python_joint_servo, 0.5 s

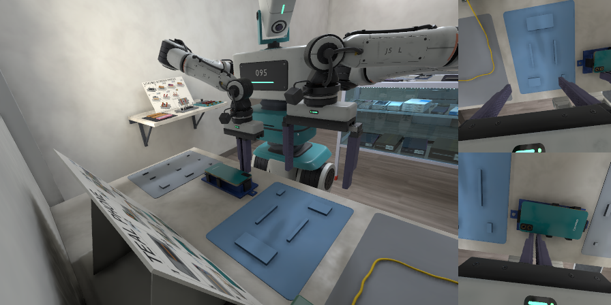R joints 111 1 -110 108 104 -67 101, 319 47 45, 2 0 -100, -1 -100 0, 7. L joints 114 71 -104 126 102 -93 53, 352 299 123, 0 0 -100, -1 -100 0, 128. Torso joints 343. Base. Camera 798 489 393, -63 -67 -40, -70 71 -10
right.servo_j([1.931, 0.022, -1.914, 1.881, 1.819, -1.162, 1.758])
right.gripper.move(0.007)
left.servo_j([1.997, 1.242, -1.809, 2.191, 1.779, -1.628, 0.926])
left.gripper.move(0.128)
torso.move(0.343)
base.move(0.000, 0.000, 0.000)

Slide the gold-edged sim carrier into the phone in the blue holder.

right.servo_j([1.945, 0.022, -1.900, 1.897, 1.826, -1.173, 1.772])
right.gripper.move(0.047)
left.servo_j([1.997, 1.243, -1.809, 2.192, 1.779, -1.629, 0.927])
